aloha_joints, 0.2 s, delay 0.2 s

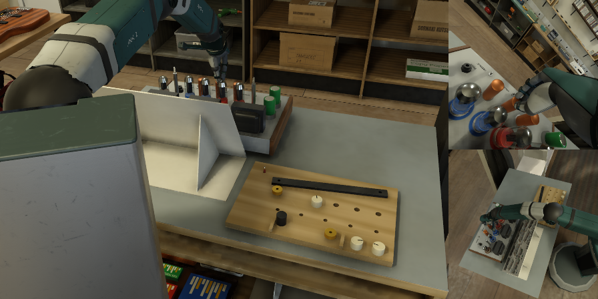R joints 28 75 51 16 0, 737 -350 145, 2 -1 -100, 88 -47 2, 5, tips 14 36 124, 24 56 125, 6 56 125. Torso joints 789. Base. Camera -492 -138 767, 80 -14 -59, -20 -98 -3
[0.497, 1.305, 0.889, 0.283, -0.003, 0.05, 0.014, 0.036, 0.124, 0.024, 0.056, 0.125, 0.006, 0.056, 0.125, 0.789, 0.000, 0.000, 0.000]

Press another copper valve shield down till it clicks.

[0.529, 1.240, 0.938, 0.316, -0.003, 0.07, 0.016, 0.037, 0.124, 0.024, 0.058, 0.126, 0.006, 0.059, 0.127, 0.788, 0.000, 0.000, 0.000]
